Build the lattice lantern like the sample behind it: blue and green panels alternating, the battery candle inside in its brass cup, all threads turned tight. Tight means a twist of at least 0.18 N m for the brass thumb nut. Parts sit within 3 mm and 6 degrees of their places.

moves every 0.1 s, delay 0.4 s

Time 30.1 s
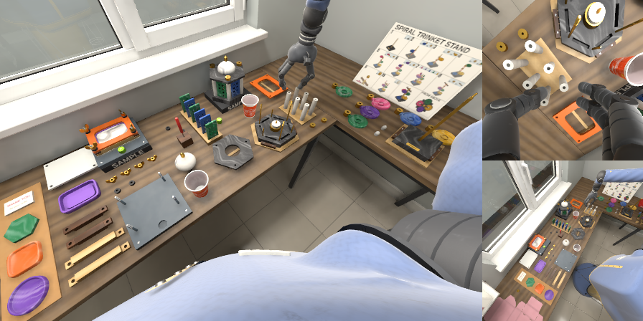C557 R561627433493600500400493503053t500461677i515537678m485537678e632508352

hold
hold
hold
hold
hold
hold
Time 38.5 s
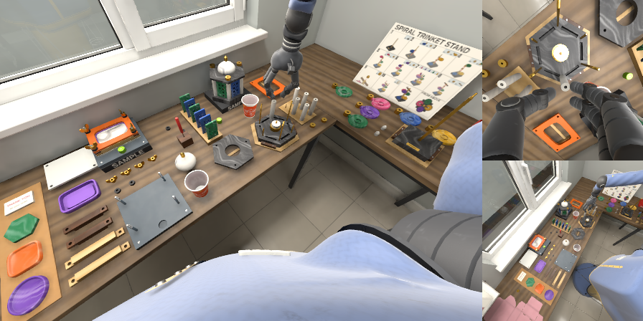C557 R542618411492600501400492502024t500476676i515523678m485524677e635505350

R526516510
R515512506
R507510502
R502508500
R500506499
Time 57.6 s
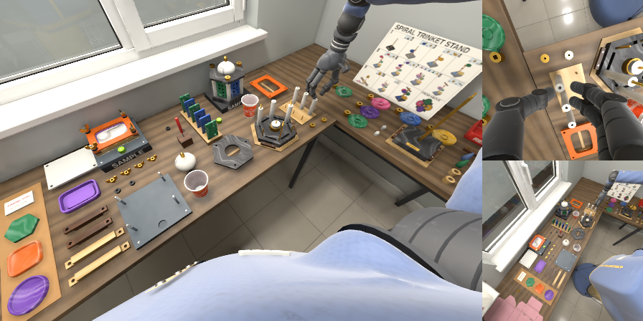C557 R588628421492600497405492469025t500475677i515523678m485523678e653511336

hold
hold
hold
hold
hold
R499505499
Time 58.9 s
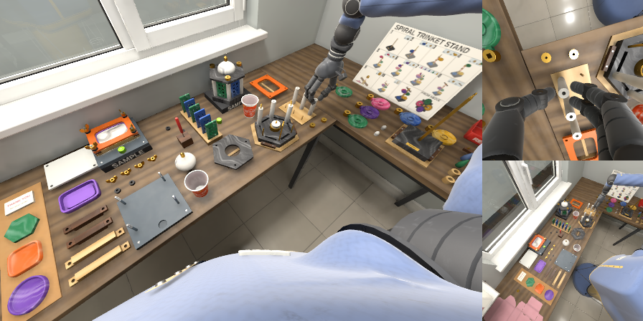C557 R589636422493600498406492468025t500475677i515523678m485523678e653515338

Rt500505500i500496500m500496500
Ri500495500
Rt500505500i500495500m500496500
Rt500505500i500495500m500495500
Rt500505500i500495500
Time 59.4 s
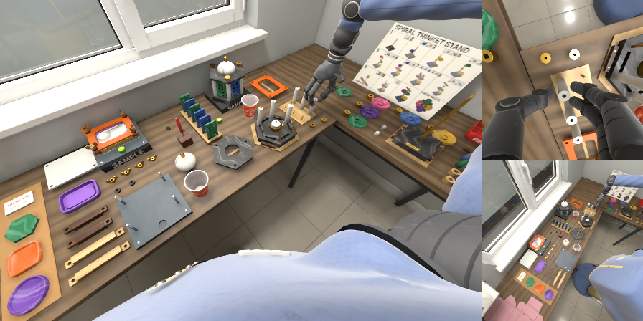C557 R588638422493600498406492468025t500475677i515523678m485523678e654518338

Rt500505500i500495500m500495500
Rt500502500i500495500m500495500
Rt500500499i500500499m500495500
Rt500505498i500497498m500498499
Rt500511496i500493497m500496498
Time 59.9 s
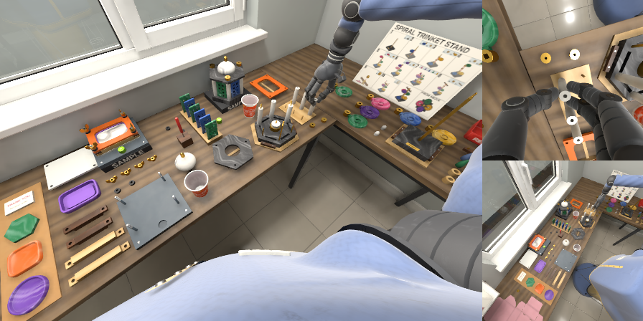C557 R589638422493600498406492468011t500483677i515516678m485517678e654518338

R499497499t500513495i500491497m500495497
R499488499m500493497
R498478497t500510496
R491470489
R482468478500500499500t500510496i500491497m500492497
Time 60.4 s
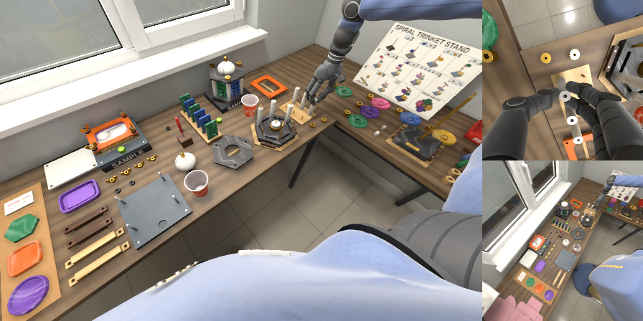C557 R589638422493600498406492468008t500484677i515515678m485515678e654518338

R471472465t500512495i500490496m500491496e503489493
R463478455t500513494i500488496m500490496e503490493
R459482451t500514494e502493495
R460484452e500495498
R464487458e498495500
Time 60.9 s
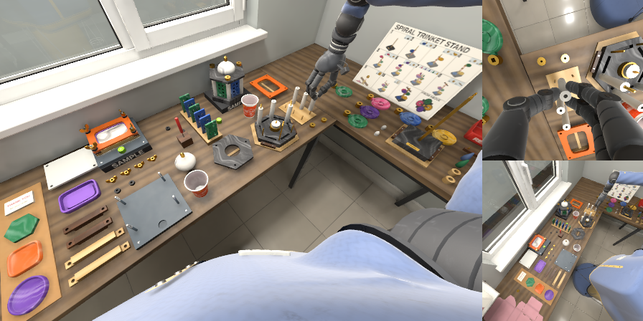C557 R583625415493600499405493468007t500485676i515515678m485515678e655514335

R470492465e498496501
R478497474e498499502
R486501484e500502502
R493505492e500504502
R497505497
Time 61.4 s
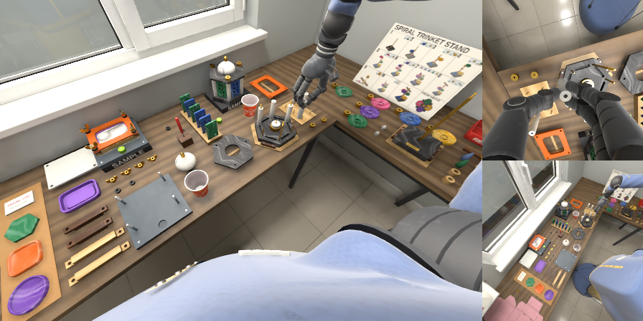C557 R564617392494600499405494468006t500485676i515514678m485514677e656509333

R499503498
hold
hold
hold
hold
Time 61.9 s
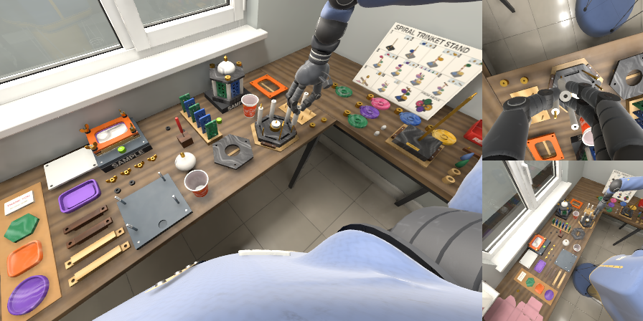C557 R559619386494600498406493468006t500485676i515514678m485514677e655508334

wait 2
R500499499499500501500
R500500500497500502500
R500501500
R500502499499500501500
R499503498
R499503499
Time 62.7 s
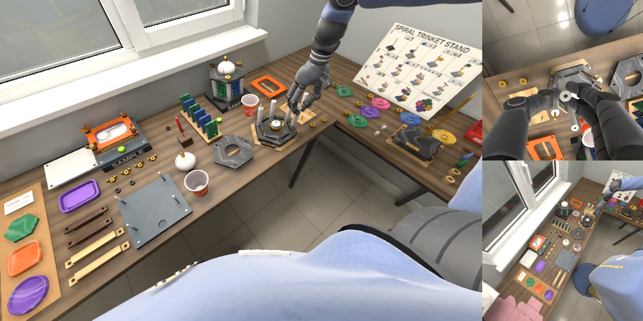C557 R559619386492600497406492468006t500485676i515514678m485514677e655509334

R499502499
hold
hold
hold
R499509499
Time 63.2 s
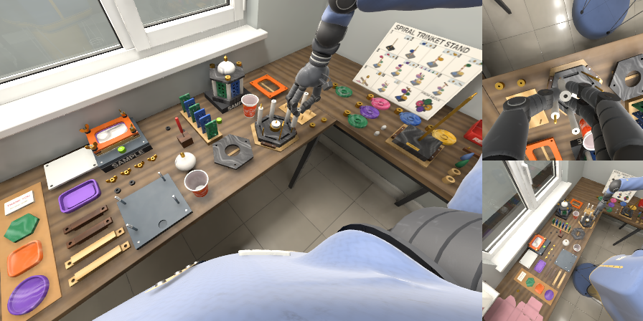C557 R559621386491599495406490468006t500485676i515514678m485514677e655511334

R499519499
R500523499e499510505
R500519499
R499510499
hold
R499499498
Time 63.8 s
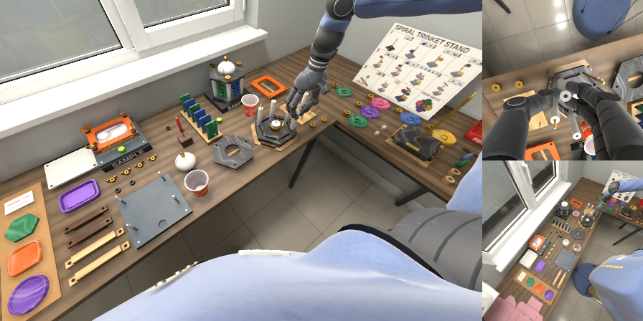C557 R559626386491599495406490468006t500485676i515514678m485514677e655513335

hold
Rt500510496i500491496m500492497
Rt500503499i500497499m500497499
R499499499500501500500t500499500i500501500m500501500
Rt500498500i500502500m500502500
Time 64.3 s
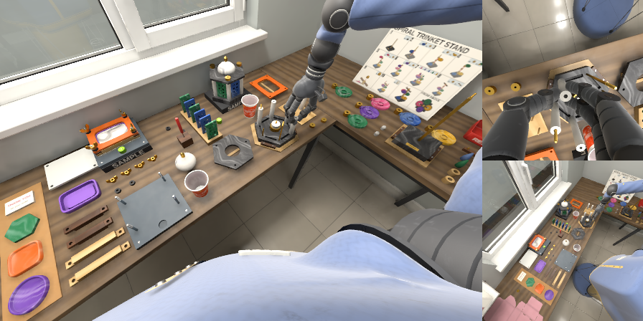C557 R559632386491599495406490468006t500486676i515514678m485514677e655515336

R500498499500499500500t500497500i500503500m500503500
R500488499t500496500i500504500m500504500
R500475500t500492500i500508500m500508500
R501459503501500499500t500494500i500506500m500506500e501483492
R503451509m500503500e499479492
R511463526i500501500e496486498
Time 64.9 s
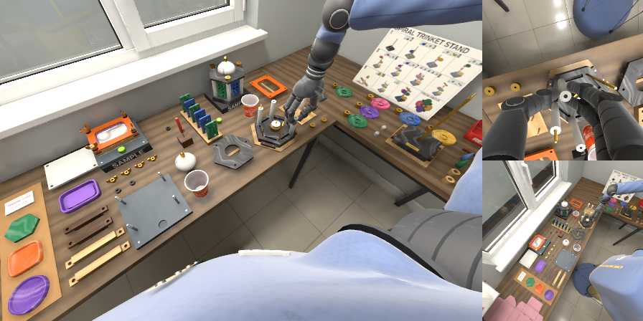C557 R559632386491599495406490468012t500482676i515517678m485517678e655515336

R519484543500500499500e492495506
R524505552501500499500e489502512
R525517554e488507515
R524520553502500498500e485509518
R523521551e484510519
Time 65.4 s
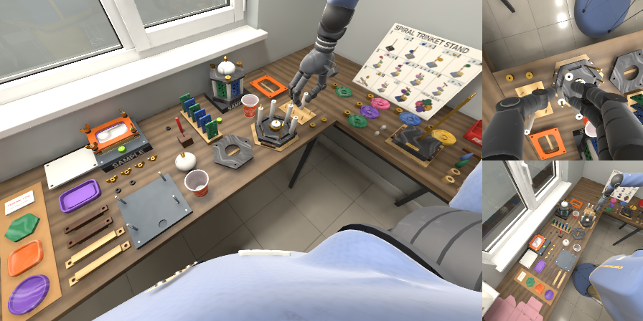C556 R562613392491600496406490468024t500476677i515523678m485523678e655507333

R520519544e485509517
R517517535502500499500
R510515522
R505512512
R502509505
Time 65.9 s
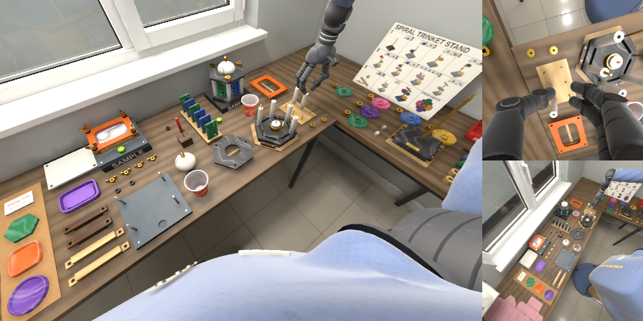C557 R576622423493600496406492468024t500476677i515523678m485523678e647509341

R500506501
R499503499
hold
hold
hold
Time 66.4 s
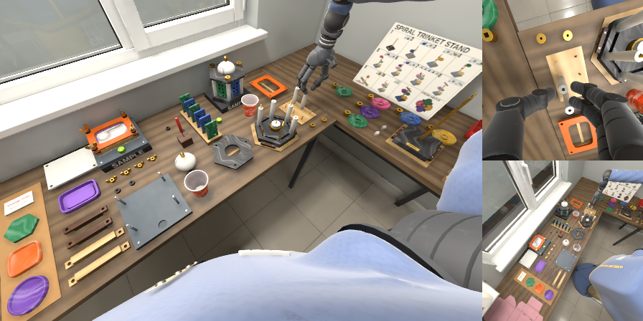C557 R580630432493600497406493468024t500476677i515523678m485523678e643513346

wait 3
R499505499
R499512499501500500500
R500515499
R500513499
R499507499
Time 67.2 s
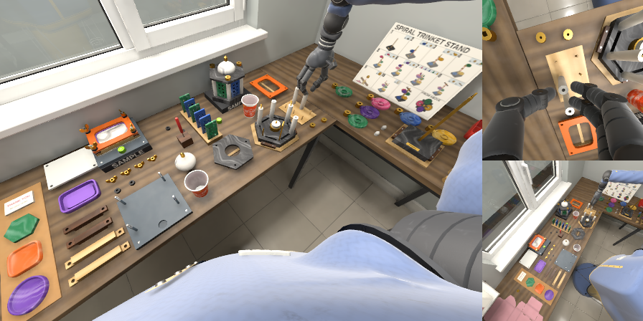C557 R580631432493600498406493468024t500476677i515523678m485523678e643514346

hold
R499498499
hold
Rt500504500i500495500m500497501
Rt500505500i500494500m500496501
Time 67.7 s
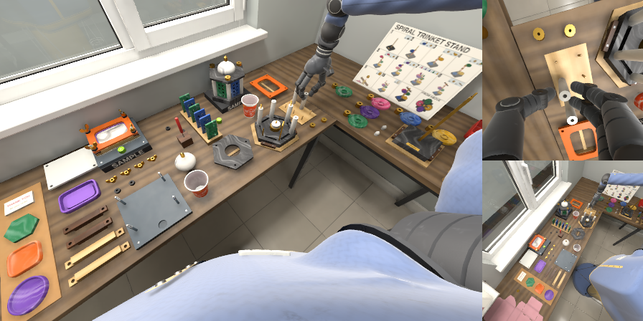C557 R580638432493600498406493467024t500476677i515523678m485523678e643517347

Rt500505500m500496500
Rt500505500i500494500m500494500
Rt500505500i500494500m500494500
Rt500505500i500494500m500495500
Rt500499500i500499500m500494500
Rt500501499i500497499m500498499
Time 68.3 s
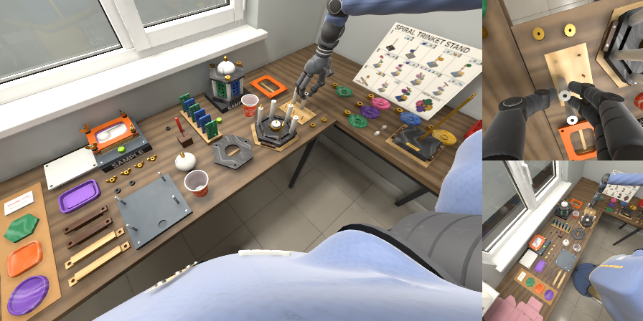C557 R580638433493600498406493467016t500480677i515519678m485520678e644517347

Rt500507497i500494497m500495498
Rt500513495i500490496m500493496
R499497499i500491497m500493497
R499488499
R499478498t500510496e499491498
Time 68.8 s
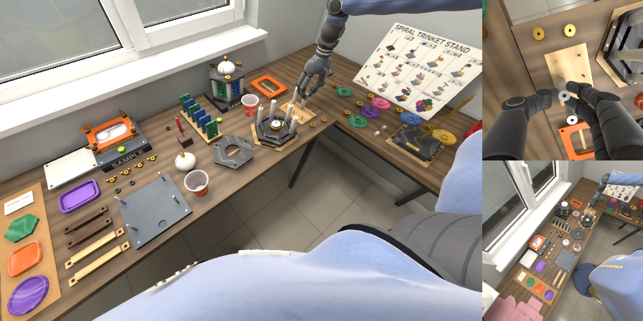C557 R580637433493600498406493467010t500482677i515515679m485514679e644517347

R499465498e498483496
R497454497t500511495i500491496m500493497
R493446492t500512495i500490496m500492497
R487443486t500514494i500489495m500490496
R477448478i500488495e496477493
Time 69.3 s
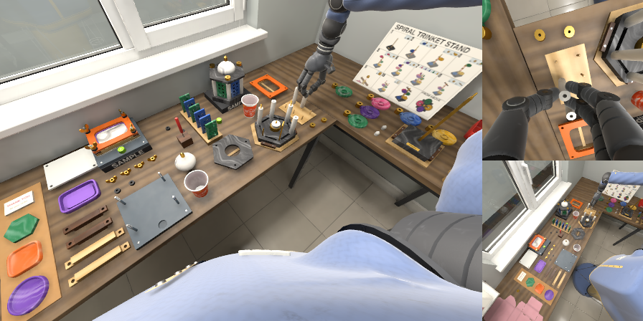C557 R580635432493600499406493467007t500484676i515514678m485513678e644515346

R467457470e494476494
R460471462e492474494
R456484458e492479496
R454496456e493491501
R454503455e493499505
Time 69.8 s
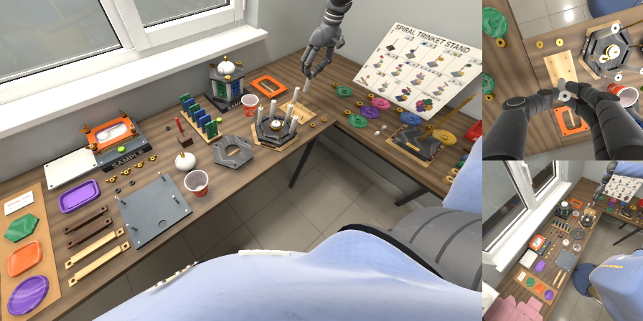C557 R575606427493600499406493467006t500484676i515514678m485513678e644503341

R453507456e491501508
R453510456e488502511
R454515457e486504514
R458521459e485507515
R467525468e486510515
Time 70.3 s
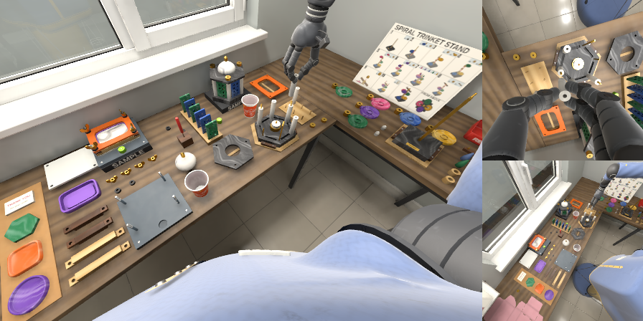C557 R552599405494600499406494467006t500484676i515513678m485513678e641493339

R477527478499501501500e490513514
R487523488
R494517494
R498511497
R499507498t500510496i500492497m500493498
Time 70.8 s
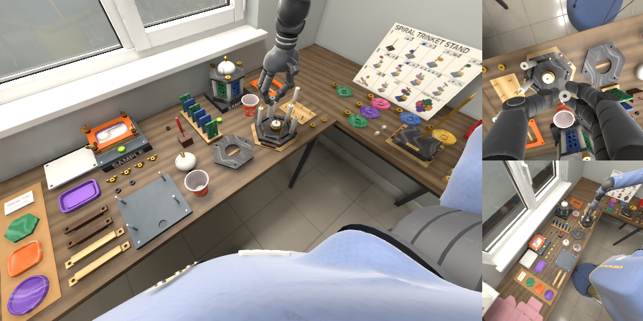C557 R532607385494600499406494467006t500485676i515513678m485513678e632494346

hold
hold
Rm500493497
hold
hold
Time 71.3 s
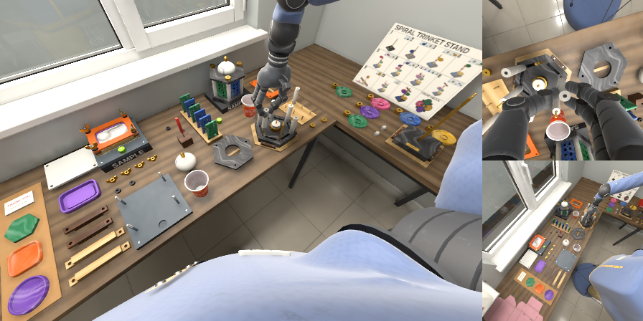C557 R527618381493600498405493468006t500484676i515514678m485513678e630499350

hold
hold
R499499499
R499501499
R499502499499500501500
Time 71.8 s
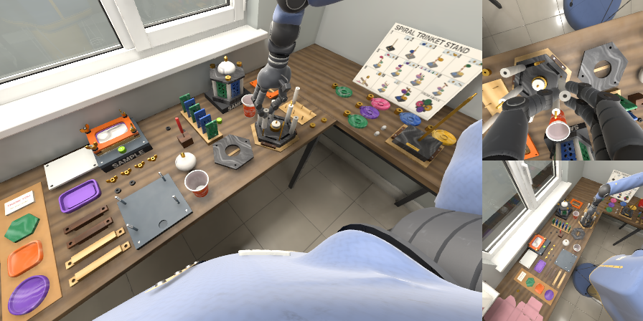C557 R527618381493600498405493468006t500484676i515514678m485513678e630499350

R499502499
R500502499
R500502499
R499503499
R499503499
R499502499
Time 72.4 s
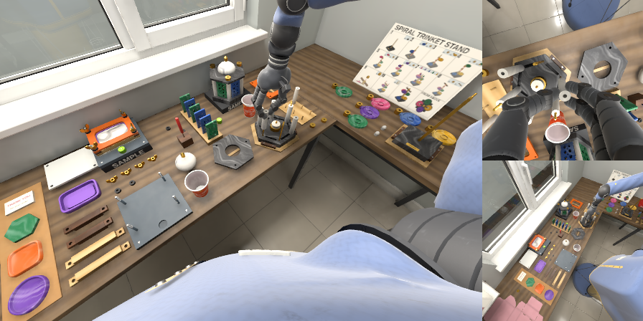C557 R527620381492600497405492468006t500484676i515514678m485513678e631500350

hold
hold
hold
R499509499
R499519499e499511505
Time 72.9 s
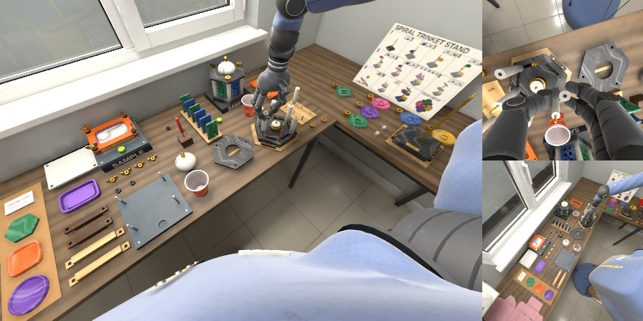C557 R527622381492600497405492468006t500484676i515514678m485513678e631502351

R499523498e498512506
R499519499i500491496e500512505
R499510498t500512495i500490496m500491497
R500503498t500510496i500491496m500493497
hold
Rt500512495i500490496m500492497
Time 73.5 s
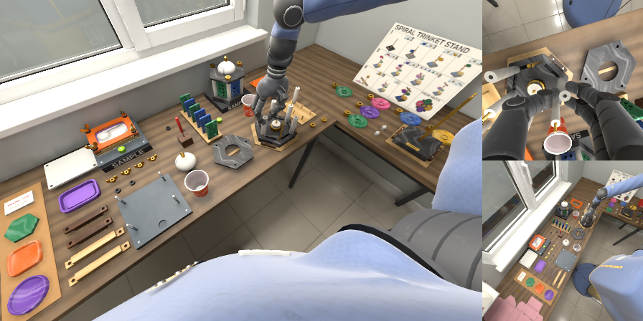C557 R527629381492600497405492468006t500484676i515514678m485513678e630504353

Rt500510496i500492497m500493497
Rt500503499i500497499m500498499
R499499499t500499500i500501500m500501500
Rt500498500i500502500m500502500
R499498499t500497500i500503500m500503500
R499490499t500496500i500504500m500504500
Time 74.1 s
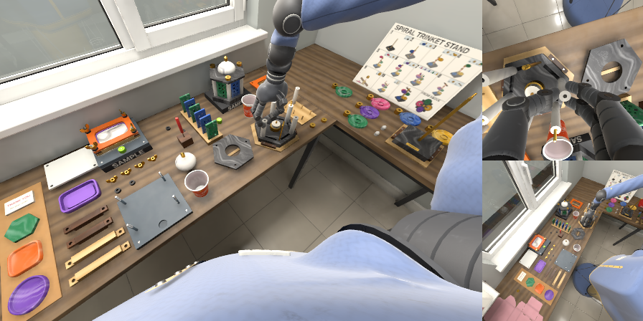C557 R527632381492600497405492468006t500485676i515514678m485513678e630506354

R500478500t500492500i500508500m500508500
R504465505t500495500i500506500e507484489
R509459512e509482486
R519474526t500499500m500502500e511493489
R529495540e512504494
R535506548e509509498
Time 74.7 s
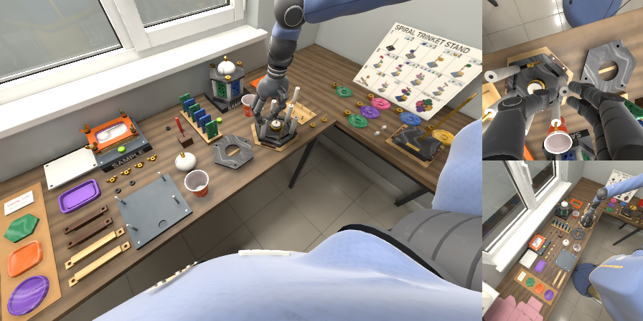C557 R527626382492600497405492468020t500477676i515521678m485520678e630504352

R535508548e506509500
R534507546501499499500e502509502
R534507546e499508504
R534507546e497508506
R535507547e494508508
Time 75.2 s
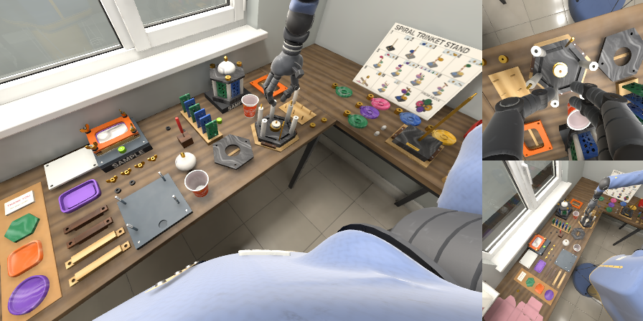C557 R541619401492600497406491468025t500475676i515523678m485523678e635501347

R534506546e491507509
R532507544
R526506536
R520506527
R512508516
